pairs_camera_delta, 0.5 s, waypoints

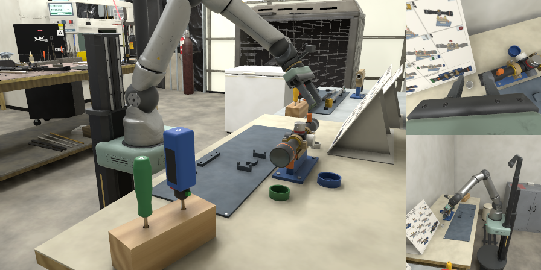R 369 -115 1075, 46 86 -21, -69 20 -69, 44. Base. Camera 378, -2 -96 -30

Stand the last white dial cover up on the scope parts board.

position x=+10 y=+54 z=+40 rotation rx=-2.7 ry=+2.9 rz=-4.1 | base forward=+0 left=+0 turn_left=+0.0
